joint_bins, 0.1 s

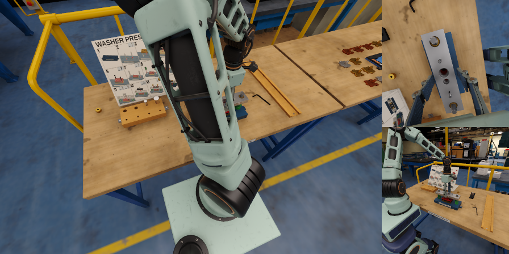R joints -31 29 -70 123 34 52 31, 367 -177 114, -1 -1 -100, -100 0 1, 68. Torso joints 384. Base. Camera -15 111 626, 50 -18 -85, -34 -94 0

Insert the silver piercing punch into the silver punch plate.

121 124 122 125 122 133 132 125 128 128 128 128
